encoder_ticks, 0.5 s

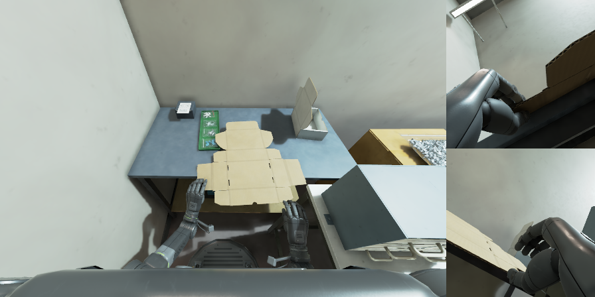R joints -37 16 -8 92 26 51 -13, 283 -267 12, 91 -4 -41, 41 -2 91, 31, tips 15 24 124, 21 70 125, 4 70 125, -13 71 122, -27 72 109. L joints 2 3 -24 44 8 81 -6, 408 91 -2, 97 -25 -3, -2 6 -100, 0, tips 16 -41 123, 21 -53 126, 3 -54 125, -12 -53 122, -28 -48 109. Torso joints 396. Base. Head 0 50. Camera 64 -2 664, 64 0 -76, 0 -100 0
1628,2226,1958,3096,2341,2629,1895,31,15,24,124,21,70,125,4,70,125,-13,71,122,-27,72,109,2068,2078,1775,2546,2135,2966,1976,0,16,-41,123,21,-53,126,3,-54,125,-12,-53,122,-28,-48,109,396,0,0,2048,2048,2616

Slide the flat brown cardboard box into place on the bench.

1664,2235,1950,3060,2333,2645,1910,31,15,24,125,21,70,125,4,70,125,-13,69,122,-28,71,109,2047,2173,1792,2598,2154,2938,2062,0,17,-64,112,19,-37,118,4,-44,121,-12,-49,120,-27,-48,109,396,0,0,2048,2048,2616
